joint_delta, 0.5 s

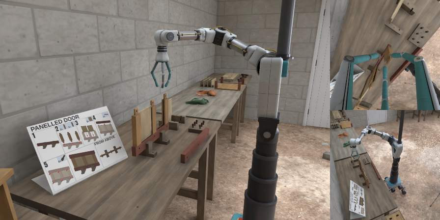R joints 117 28 -108 85 114 -87 -129, 640 -122 1154, 0 3 -100, -100 -5 0, 47, tips 0 -30 200, 26 15 199, -26 15 199. Torso joints 410. Base. Camera -28 1254 1439, 41 -87 -28, -91 -42 0

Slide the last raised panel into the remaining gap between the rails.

R473593469459455500370501t500499500i500501500m500500500 B500500500
